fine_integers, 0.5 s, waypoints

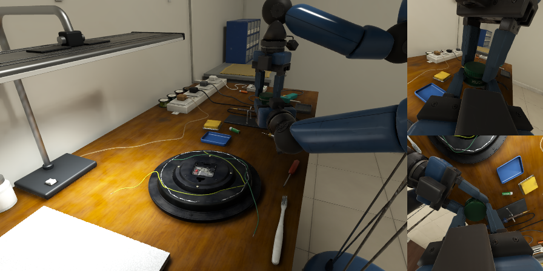R 446 -134 193, 0 1 -100, 95 -32 0, 48. L 448 -137 161, 44 -90 0, -90 -44 0, 48. Camera 319 601 428, 37 -81 -46, -91 -41 -2
44619,-13407,19319,-25520,-18276,-104,4847,44786,-13684,16148,15375,-9583,15369,4781

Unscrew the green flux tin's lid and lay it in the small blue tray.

44549,-13446,19277,-23805,-20442,-81,3848,44748,-13700,16091,15374,-9605,15387,6981
